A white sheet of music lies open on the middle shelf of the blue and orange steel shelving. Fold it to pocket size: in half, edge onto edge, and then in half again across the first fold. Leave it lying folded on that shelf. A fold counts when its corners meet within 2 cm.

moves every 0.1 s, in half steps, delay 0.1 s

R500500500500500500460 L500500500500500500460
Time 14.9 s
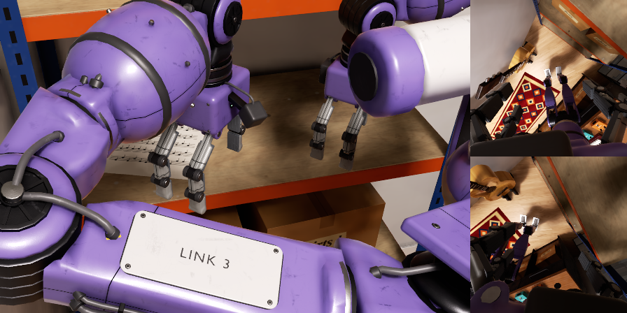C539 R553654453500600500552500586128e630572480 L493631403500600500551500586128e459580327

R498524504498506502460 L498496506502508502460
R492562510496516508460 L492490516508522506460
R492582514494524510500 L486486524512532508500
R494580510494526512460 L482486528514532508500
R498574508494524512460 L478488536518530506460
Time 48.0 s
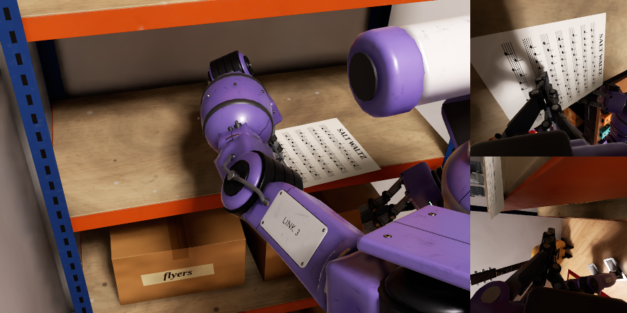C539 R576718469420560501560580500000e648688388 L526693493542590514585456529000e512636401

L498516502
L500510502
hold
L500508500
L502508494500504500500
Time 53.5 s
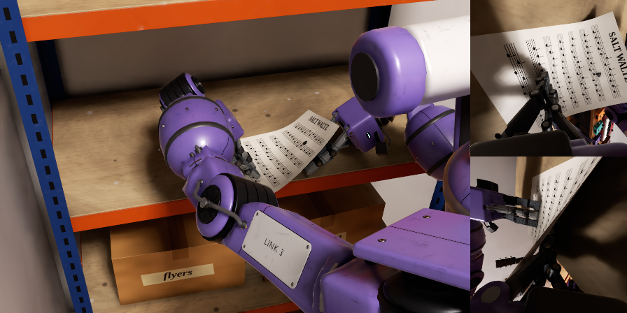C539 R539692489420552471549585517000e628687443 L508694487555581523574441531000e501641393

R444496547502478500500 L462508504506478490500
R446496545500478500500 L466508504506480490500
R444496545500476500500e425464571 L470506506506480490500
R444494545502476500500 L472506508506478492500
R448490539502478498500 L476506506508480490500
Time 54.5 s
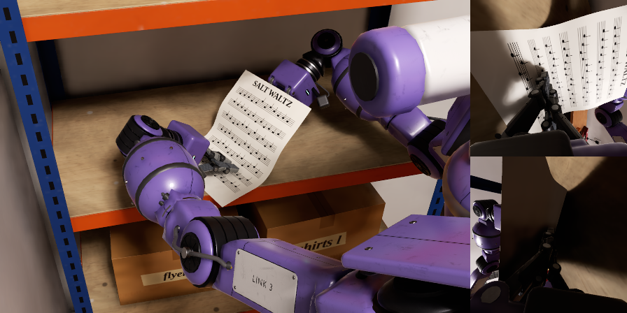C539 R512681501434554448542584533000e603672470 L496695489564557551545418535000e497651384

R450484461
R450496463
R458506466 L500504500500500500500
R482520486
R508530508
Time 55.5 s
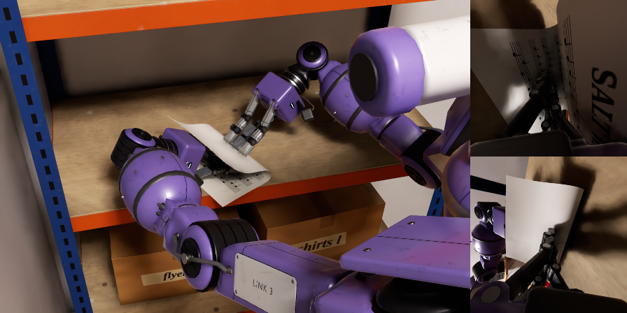C539 R505687496433553448541585533000e601675467 L496695489566553553541415533000e497652384

hold
hold
hold
R506514504
R510526508
R510528510
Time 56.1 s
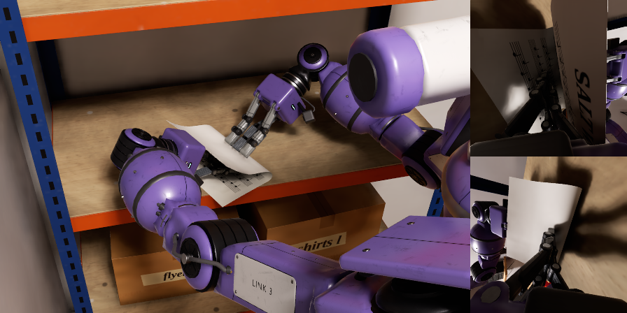C539 R507690497434553448542585533000e601675467 L496695489566553553541415533000e497652384

R506526508
R504524504500498500500 L500506498
R502520500
R500512500500500500500
hold
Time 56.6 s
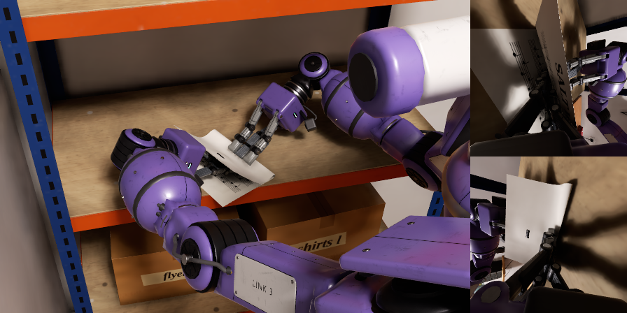C539 R508695498434553447541585533000e601676466 L496695489566553553541415532000e497652384

L496500496
L494494492
L496494482498490502500
L502496470498480502500e499582426
L508498458498474502500e507592412
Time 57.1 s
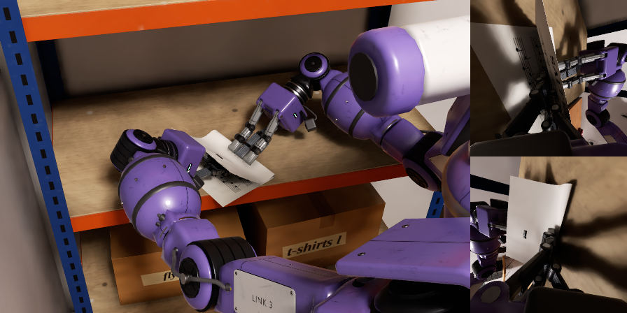C539 R508695498434552447541585533000e601676466 L496694485561554557540416537000e496662375

L512498452498468502500
L519502446494464502500
L525496442492464504500
L529496442492466504500
L531496442492466504500
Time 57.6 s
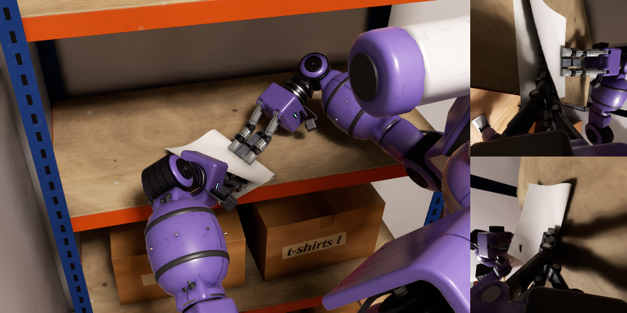C539 R508695498434552447541585533000e601676466 L501693469537560571528420553000e504684351

L530494452492470502500
L528494462490474502500
L528492468490476502500
L528490470490478502500
L526490474490478502500
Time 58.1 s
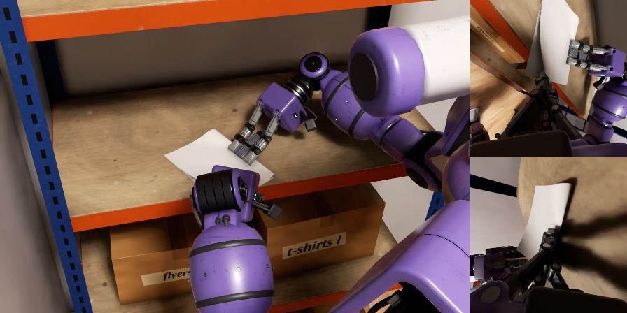C539 R508695498434552447541585533000e601676466 L509691458516567572515426566000e514691342

L522490480492476500500
L514482494494474500500
L504472512496470500500
L500466524498466500500
L498468528498464500500
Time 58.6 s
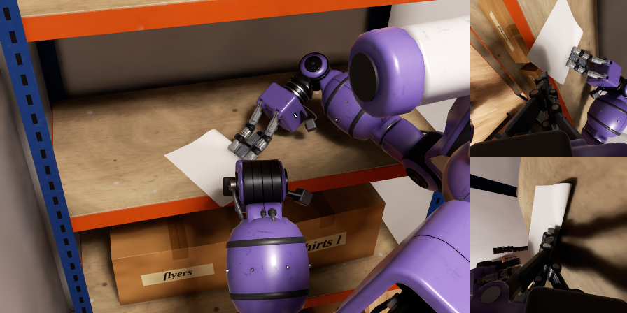C539 R508695498434552447541585533000e601676466 L512685457496571571496429570000e522693348

L492480534498462500500
L486496540498462500500
L480506542500462500500
L478512542500462500500e522486540
L478514542500464500500e506482538
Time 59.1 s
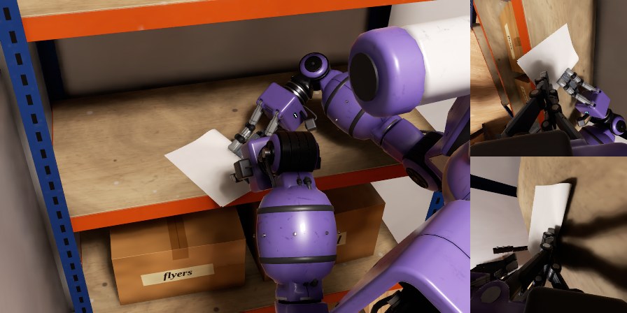C539 R508695498434552447541585533000e601676466 L509683468471572564470430565000e531689361

L478516540500466502500e492478536
L480530534500472502500e494484524
L484550524500480500500e506496508
L490550514500488500500e510504496
L496538504
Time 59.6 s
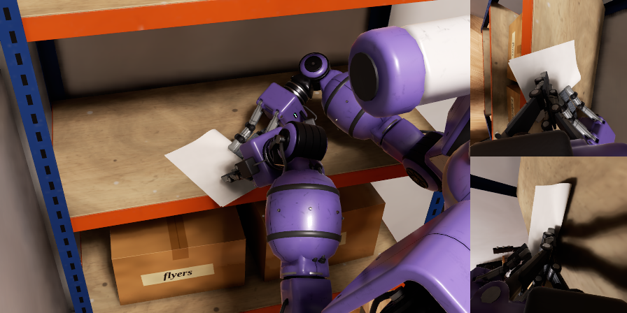C539 R508695498434552447541585533000e601676466 L504693476456572555456430556000e531686367

L500520500
L500508500
hold
hold
hold
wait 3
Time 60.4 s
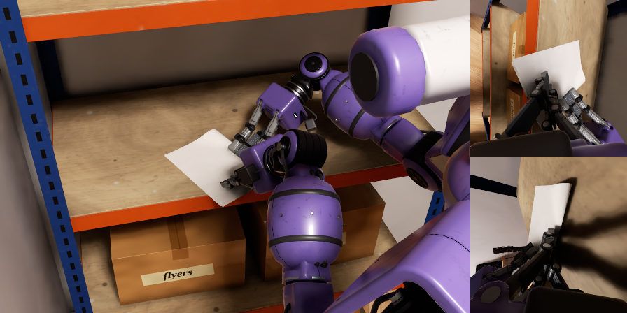C539 R508695498434552447541585533000e601676466 L504695476456571555456430556000e532686366

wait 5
L498506500500500498500
hold
hold
hold
R500480500
R496456504
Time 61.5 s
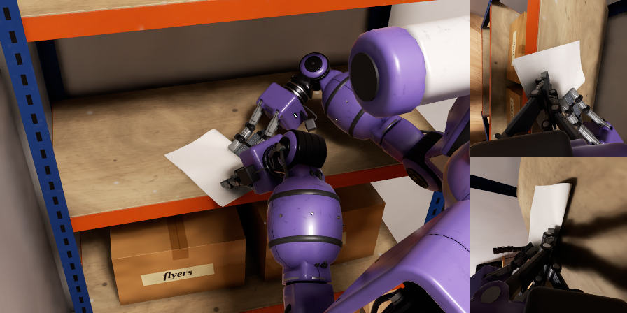C539 R508695498434553447541585533000e602675467 L504695476456571555456430555000e532687365

R474460526
R455486548 L500506500
R445498563
R451504563500502500500
R478520546
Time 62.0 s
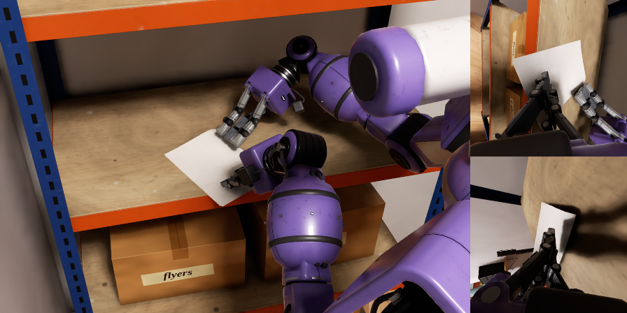C539 R498688509434553446541585533000e587664475 L504695476456571555456430556000e532687365

R508538526
R516542512 L500506500
R508532508
R502518504
R500510502 L498506500
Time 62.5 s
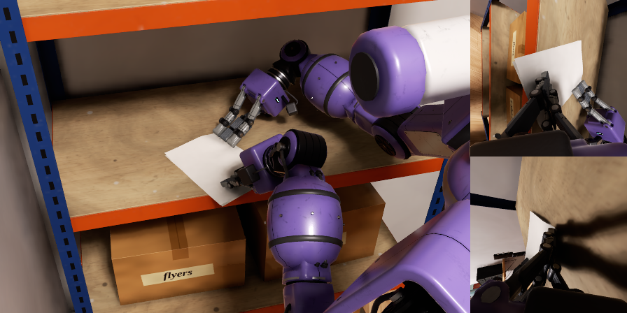C539 R499695514433552447540585533000e585663476 L504695476456571555456430555000e532687365

R500486500
R500460494
R512460468
R529482440
R539496426
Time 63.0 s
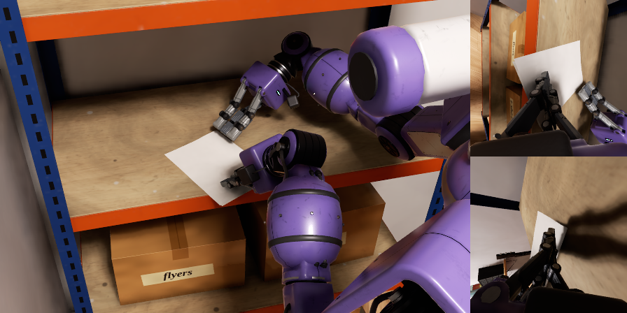C539 R500689509434553448542585533000e593668473 L504695476457571555456430556000e532687366

R541500432
R534520466
R526538500
R514542510
R506534506
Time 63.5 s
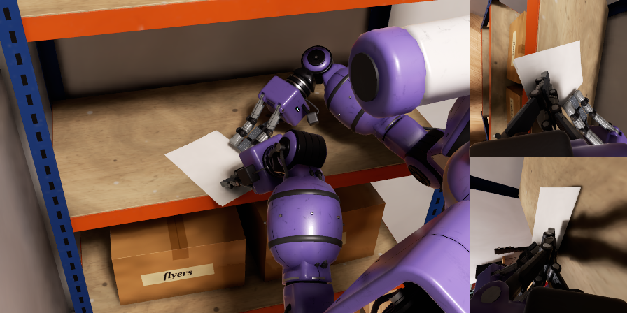C539 R509693499433553448542585533000e603675467 L504695476456571555456430555000e532687366

R502520502
R502510502
R500486500
R502460494
R514458468
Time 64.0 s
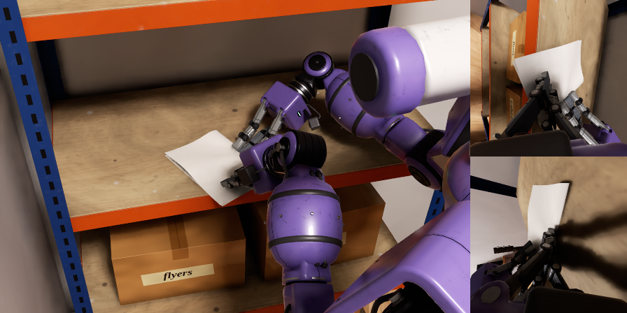C539 R510693499433553447541585532000e603675467 L504695476457571555456430555000e532687365

R529480440
R539496426
R539502432e548532454
R534520466
R524538500
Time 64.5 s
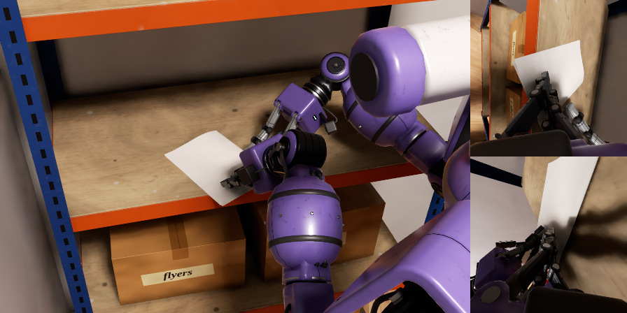C539 R518689484433553448542585533000e616682457 L504695476456571555456430555000e532687366

R514540512
R506534508
R502520502
R502510500
R500484500
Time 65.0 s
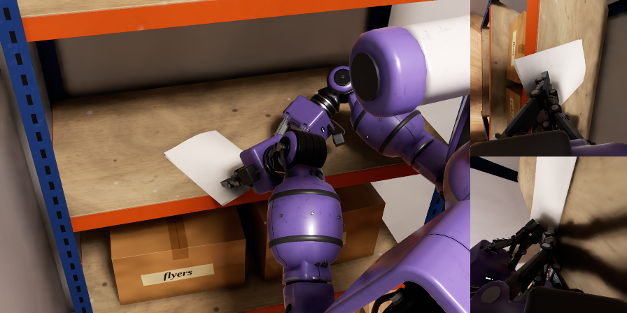C539 R521695485433552447540585533000e617682456 L504695476456571555456430555000e532687366

R498460500
R498462500
hold
hold
hold
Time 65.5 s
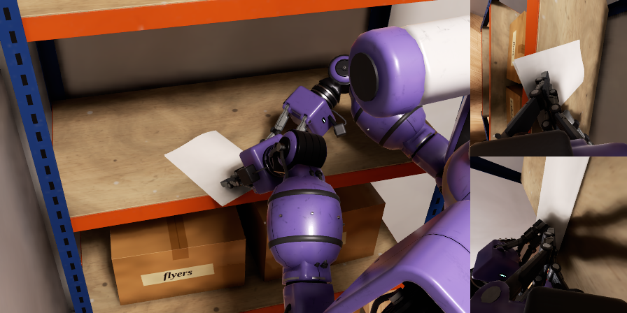C539 R521689485433553448542585533000e617681458 L504695476456571555456430555000e532687366

hold
hold
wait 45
R524500484500516500500
R550502469500532500500
R562502461500538500500e581534407
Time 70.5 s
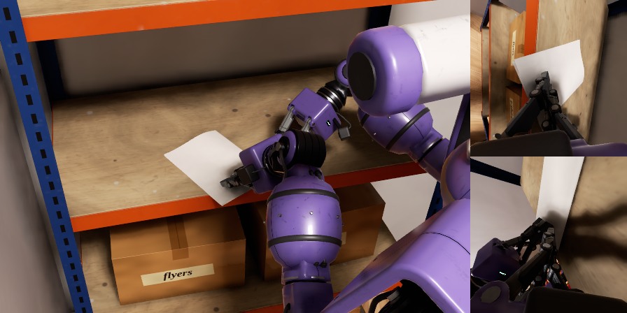C539 R526689482428553456545585528000e625684451 L504695476457571555456430556000e532687366

R558500463500536500500e571528405 L500506498498502500500
R552500467500534500500e563520407 L500506500498508500500
R550500469498532500500e555512409 L504506502496514498500
R550502471498528500500e547508412 L506506504496520496500
R548502474500526500500 L508506506496524496500
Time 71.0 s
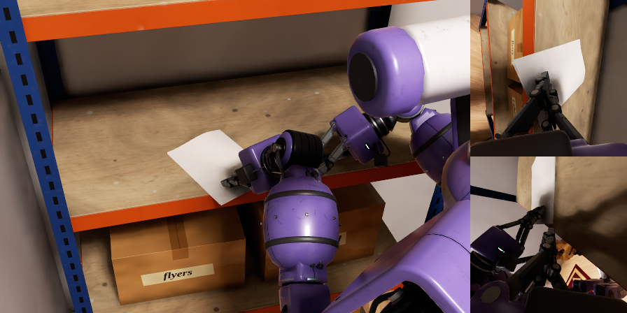C539 R541689473417553482552585512000e642689424 L505695476462572558461431561000e529687365

R544502478500524500500 L508506506494526498500
R542502480500522500500 L508506506494528498500
R540502482500520498500 L508506508494530496500
R536506486498518498500 L510506508494532496500e464490498
R526528496 L510506508494534498500
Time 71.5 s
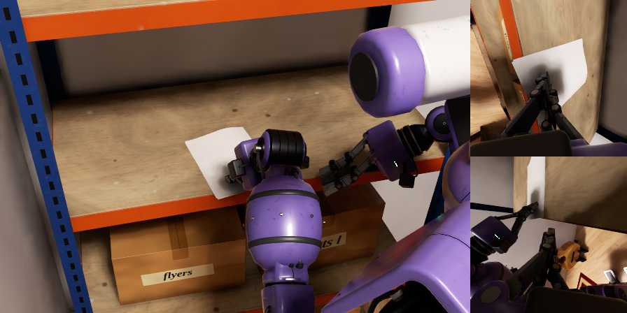C539 R553690467416554500554584500000e650688404 L507694478480575563477434572000e522685364

R520552504500502500500 L510508510494534498500
R516572506e494504466 L512508510492534498500
R516584506e488506466 L512508510492536498500
R514590506500500498500e488504472 L510508510492536498500
R512586506e490504480 L510508510492536500500
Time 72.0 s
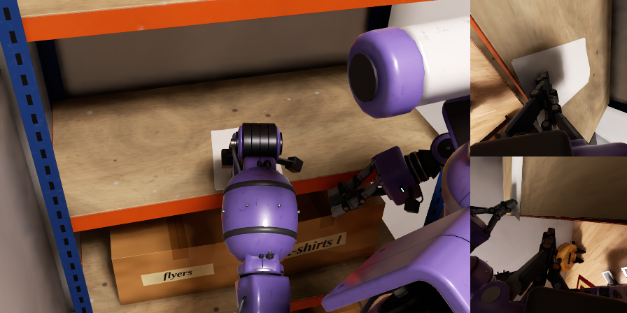C539 R558709468416554501554584500000e649689394 L510694481501579562501438579000e514680366

R508556504e494504490 L512508508492536500500
R504518502e498502498 L512508508492536500500
L512508508492536500500
L510508506492534502500
L510508504494534502500
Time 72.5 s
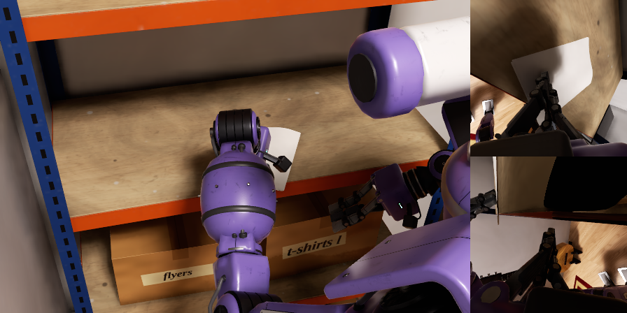C539 R559716468416555501555584500000e648689393 L513694483519582554528443577000e507673371

L510508504494536502500
L510508502492536502500
L510508502492536502500
L512508502494538504500
L512508500494538504500
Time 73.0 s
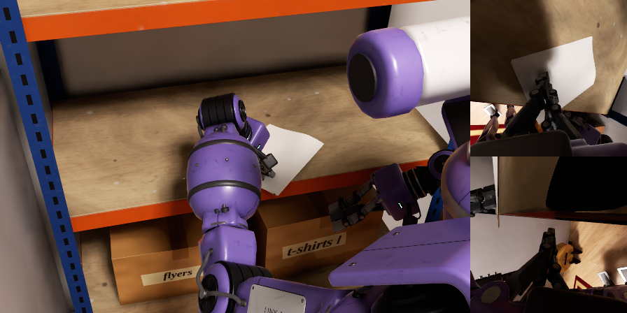C539 R559716468416555501555584500000e648689393 L516694484533585541554448566000e503665378

L512510500494536504500
L512510502496536504500
L514510500496538504500
L514510500494538506500
L512510500494538506500
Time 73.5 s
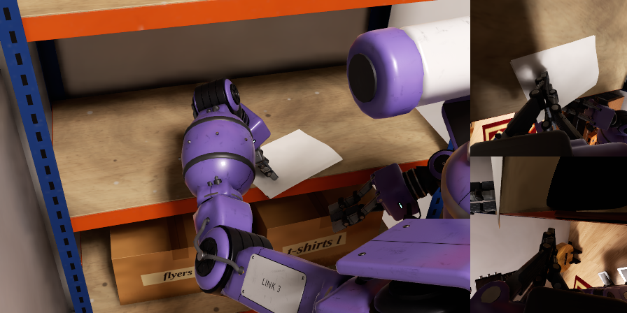C539 R559716468417555501555583500000e648689393 L519694484540588525575452545000e502654386

L512510500496538506500
L512510500496538506500
L514510500496538506500
L516510498498540506500
L514510498498536506500
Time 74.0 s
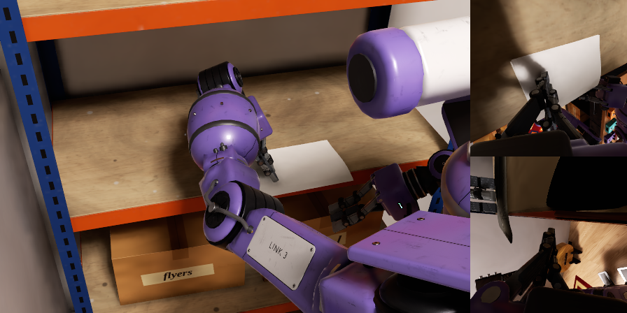C539 R559716468417555501555584500000e648689393 L522694484542590508589457516000e507643396

L508510498498522504500
hold
hold
hold
hold
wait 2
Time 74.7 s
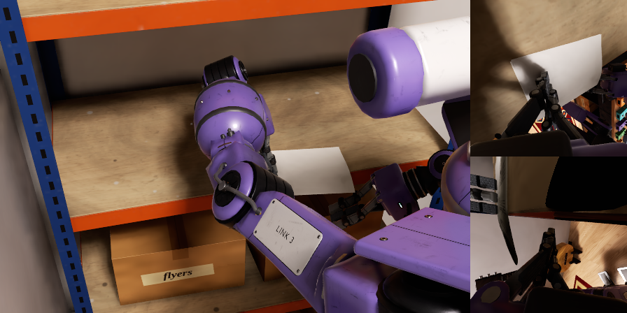C539 R559716468416555501555584500000e648689393 L523694484541591504591459508000e509639398

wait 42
R498478502
R496454504500500502500 L502510500
R498446504
R498448502
R498444502500500502500
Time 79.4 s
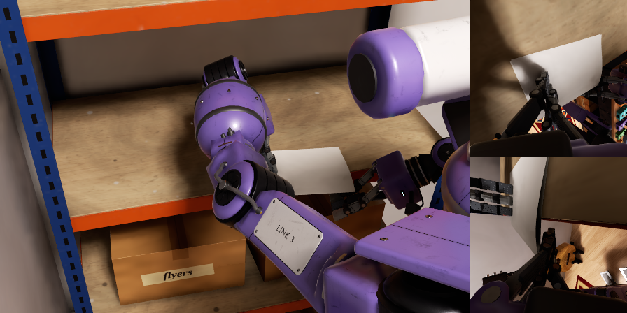C539 R558705469416554501554584500000e650688396 L523694484541591504591459508000e509639398

R498440502e506496518
R498444500e504496518
R492454504498496502500 L496508498500500500500
R466474524498486502500 L464508498500490498500
R437492549500476502500 L430508499500478496500
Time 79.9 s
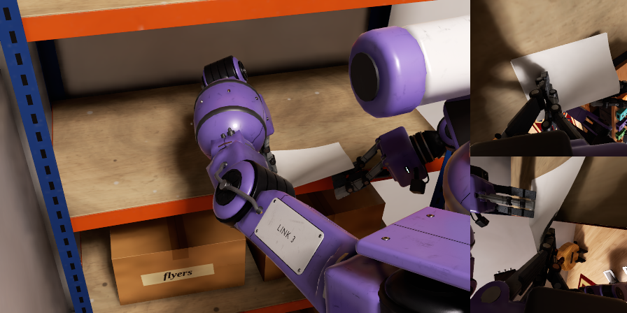C539 R555692471415553497553585502000e651687407 L520694484541591505590459511000e508639398

R421500559500470500500 L414508501500474494500
R423500559500470500500e437500629 L418508503502472494500
R431500561500470500500e431494619 L428508503502472494500
R435500561502470500500e429484613 L436508503502472494500
R437498563502472500500e425474607 L442508507502472494500
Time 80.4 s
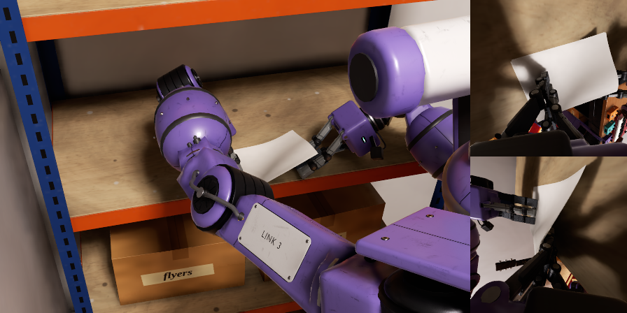C539 R535692487420553472550585517000e634686442 L500694484544588517582453532000e500637394

R439496563500472500500e421466599 L448508509504472492500
R443496563500472498500e417458595 L458508510506472490500
R447496565502472498500 L464508510506472490500
R449494565502472500500 L472508512508472490500
R453494564502472498500 L480508516510472488500
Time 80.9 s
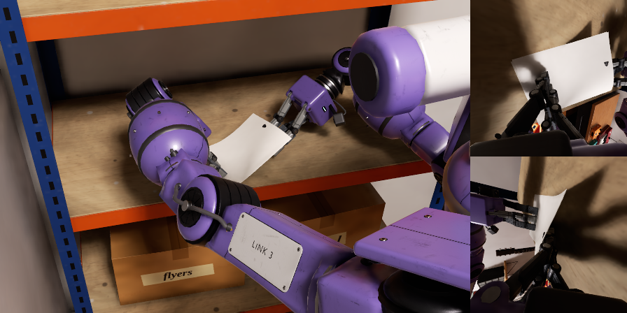C539 R520690505431552450542585531000e610673468 L490694487546582534566443549000e496640389

R457492560502472498500 L488508516510474488500
R463486554500474498500 L494508516510476490500
R466462522500486498500 L498508510512484488500
R466436484502496498500e496478514 L498508504518492484500
R460436456e514502502 L498508498520498482500
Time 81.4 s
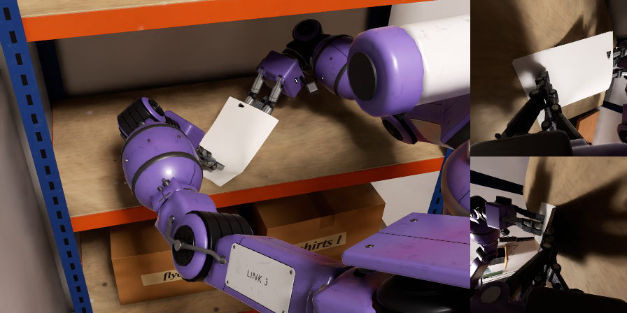C539 R509681513442553438536585538000e591657481 L488694490548571551549430552000e494650383

R451448447e502512492 L498508498520500482500
R447470447 L498508500520500480500
R449484449 L498508500520500482500
R455500450 L500508500512500490500
R462510458 L500506500504500496500
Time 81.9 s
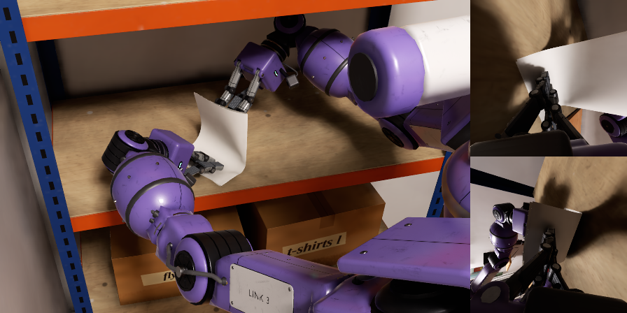C539 R496672498442554439537584539000e588661478 L487695490558553562537415539000e495654380

R478530478
R496548498
R508560510
R510562514
R506540510 L502496500
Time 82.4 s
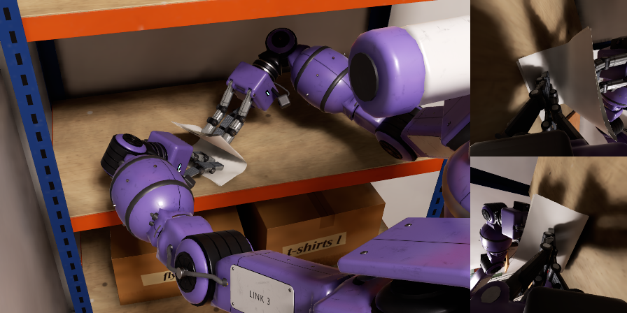C539 R494685497442553438536585538000e588665475 L487695490558553562536415538000e495654380

R502516502 L500484498
L484482482
L468492466
L472510470
L488522488
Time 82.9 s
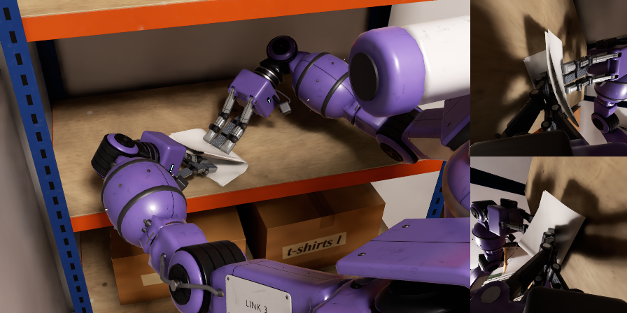C539 R494687497442553438536585539000e588665475 L483693485558553562536415539000e493656376

L498520498
R502500502
hold
hold
hold
R520496512
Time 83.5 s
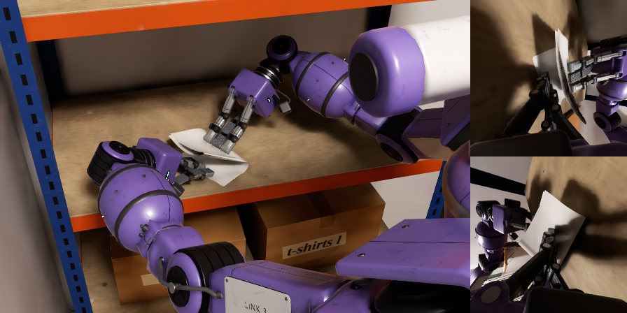C539 R494687497442553438536585539000e588665475 L482695485558553562536415538000e493656376

R542492522
R556498525
R562508523
R562520521
R560526519
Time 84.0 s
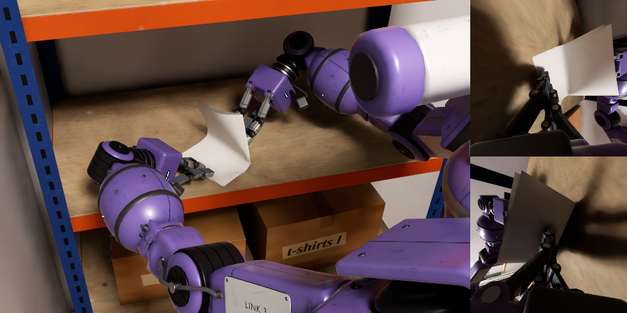C539 R508687503442553438537585539000e598665476 L482695485558553562536415538000e493656376

R548528514
R536524510
R518514506
hold
hold
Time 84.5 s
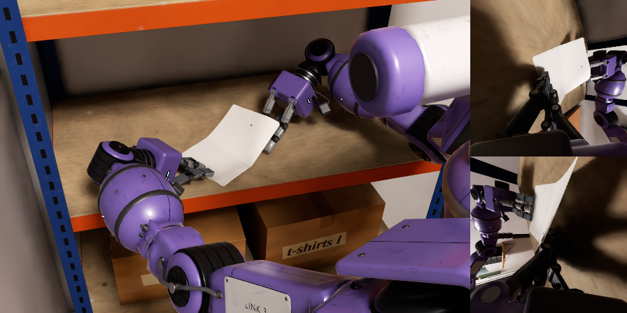C539 R518693506442553438536585538000e603666475 L482695485558553562536415538000e493656376

hold
hold
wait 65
L504492500
L512480498e494512484
L546474492
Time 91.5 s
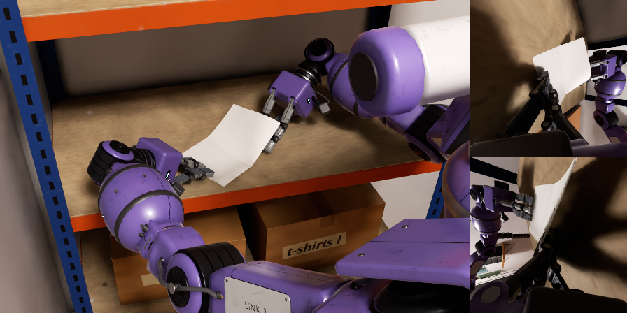C539 R518693506442553438537585539000e603666475 L483694484558553562536415539000e492658375

R500500500 L582478483
L604486485
L606494493
L588504501
L564510505
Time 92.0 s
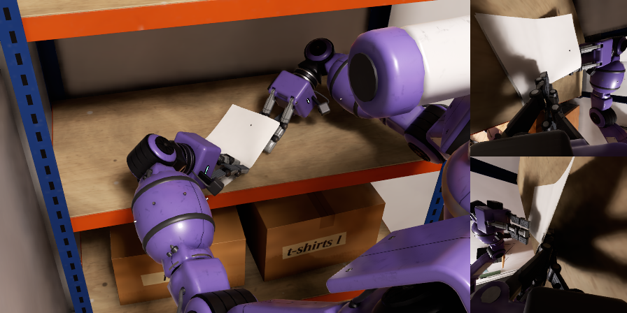C539 R518693506442553438536585539000e602666475 L506690482557554562537416539000e501673366

L532508504
hold
hold
L500502500
hold
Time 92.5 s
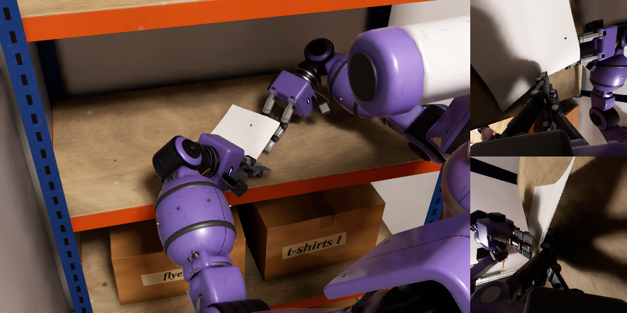C539 R517693506442553438536585539000e603666475 L512691482558553562536415539000e504675366

hold
hold
hold
hold
L500500500
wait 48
L502508504
L504518508
L504518508
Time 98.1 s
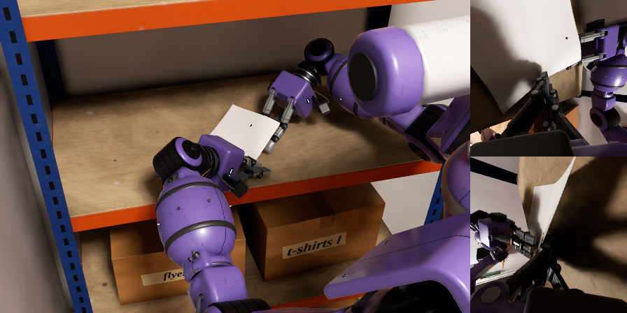C539 R517693506442553438537585539000e602666475 L513693483558553562536415539000e504675367

L504514504
L502512502
L500510500
hold
R498498502 L500506500
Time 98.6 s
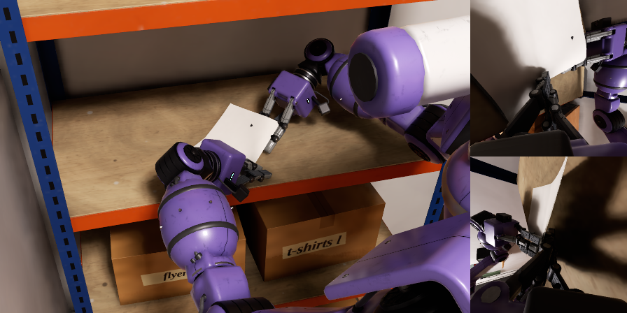C539 R518693506442553438537585539000e602666475 L513695484558553562536415538000e505675367

R492490500
R486478498
R476470492
R470468484
R466476478
